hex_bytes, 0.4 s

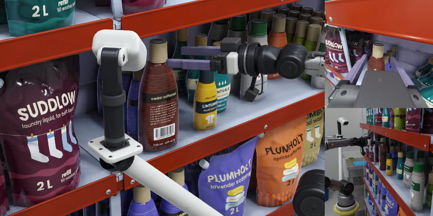R 37 415 1085, -91 12 40, 40 0 91, 71. Camera 646, 0 44 90, 100 0 0

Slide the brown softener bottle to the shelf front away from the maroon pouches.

7D280D6547F57738121D4
